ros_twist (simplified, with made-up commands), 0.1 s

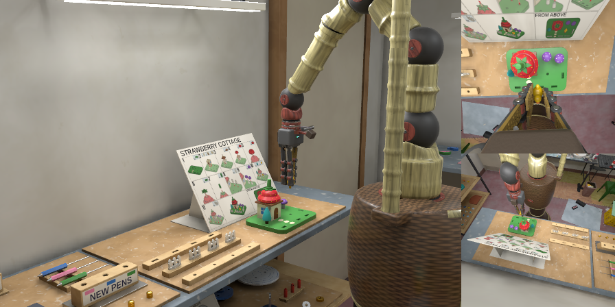R 462 61 169, 0 1 -100, 22 -98 -1, 21. Base. Camera -771 1320 645, 76 -61 -21, -63 -78 -1

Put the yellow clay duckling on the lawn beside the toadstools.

twist: {linear: {x: 0.071, y: -0.076, z: -0.165}, angular: {x: 0.01, y: -0.01, z: -0.05}}
gripper: {position: 0.017}
cmd_vel: {linear: {x: 0.000, y: 0.000}, angular: {z: 0.00}}
